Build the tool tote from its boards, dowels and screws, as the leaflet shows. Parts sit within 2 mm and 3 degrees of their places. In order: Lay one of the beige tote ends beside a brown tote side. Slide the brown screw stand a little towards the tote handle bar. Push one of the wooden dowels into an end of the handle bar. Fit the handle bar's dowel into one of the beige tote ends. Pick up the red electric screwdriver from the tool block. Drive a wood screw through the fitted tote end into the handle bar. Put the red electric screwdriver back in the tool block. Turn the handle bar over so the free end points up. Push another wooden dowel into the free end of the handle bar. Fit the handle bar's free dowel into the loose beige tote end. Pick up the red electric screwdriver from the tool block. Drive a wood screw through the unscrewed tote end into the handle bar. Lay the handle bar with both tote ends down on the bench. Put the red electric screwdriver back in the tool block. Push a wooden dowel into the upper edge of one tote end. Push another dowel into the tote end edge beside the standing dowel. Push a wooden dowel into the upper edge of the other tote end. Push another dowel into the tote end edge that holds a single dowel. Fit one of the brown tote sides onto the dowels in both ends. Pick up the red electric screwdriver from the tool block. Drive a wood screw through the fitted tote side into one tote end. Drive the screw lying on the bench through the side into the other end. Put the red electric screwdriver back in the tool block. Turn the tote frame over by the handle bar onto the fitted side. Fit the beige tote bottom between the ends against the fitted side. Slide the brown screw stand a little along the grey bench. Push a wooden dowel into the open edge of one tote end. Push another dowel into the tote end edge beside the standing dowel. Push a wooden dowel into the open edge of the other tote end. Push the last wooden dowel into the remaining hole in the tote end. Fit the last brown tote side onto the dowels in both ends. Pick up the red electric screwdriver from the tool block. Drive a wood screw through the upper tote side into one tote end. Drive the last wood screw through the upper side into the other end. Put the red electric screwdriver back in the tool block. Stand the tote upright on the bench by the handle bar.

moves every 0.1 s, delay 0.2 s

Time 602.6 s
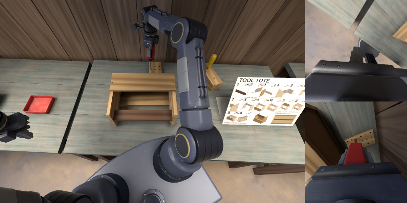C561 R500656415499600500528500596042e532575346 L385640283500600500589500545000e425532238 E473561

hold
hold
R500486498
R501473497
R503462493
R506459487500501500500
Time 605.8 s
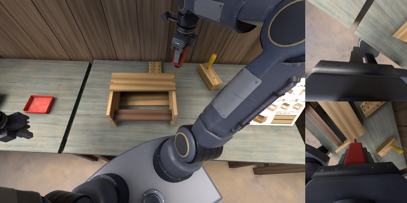C561 R532616364499600501551500586042e561534294 L384640284500600500589500545000e425532238 E473561

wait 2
R500500499
R500502499
R500503499
R501503499
R501503499
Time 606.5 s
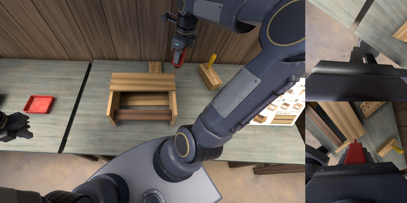C561 R532618364499600501551500586042e561534294 L384640284500600500589500545000e425532238 E473561

R500503499
hold
hold
hold
R500501498
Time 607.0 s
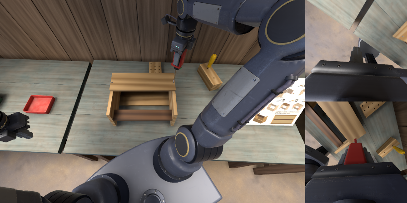C561 R532620364499600501551500586042e561534295 L384640284500600500589500545000e425532238 E473561

R500505498
R501508499
R501509499
R500510499
hold
